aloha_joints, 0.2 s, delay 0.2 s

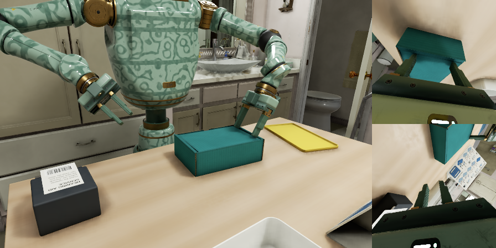R joints -9 82 -26 132 19 -22 108, 386 -269 164, 67 46 -58, 4 76 64, 27. L joints 71 34 -89 81 115 -66 -40, 492 105 90, -5 -47 -88, 99 -11 1, 84. Torso joints 388. Base. Camera 1047 -460 372, -81 49 -33, 51 86 0
[1.239, 0.598, -1.562, 1.414, 2.002, -1.156, -0.692, 0.76, -0.152, 1.438, -0.455, 2.312, 0.325, -0.388, 1.893, 0.24, 0.388, 0.000, 0.000, 0.000]

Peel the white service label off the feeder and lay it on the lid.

[1.237, 0.587, -1.566, 1.393, 2.017, -1.171, -0.693, 0.77, -0.786, 1.431, 0.118, 2.263, -0.121, -0.353, 2.545, 0.22, 0.387, 0.000, 0.000, 0.000]
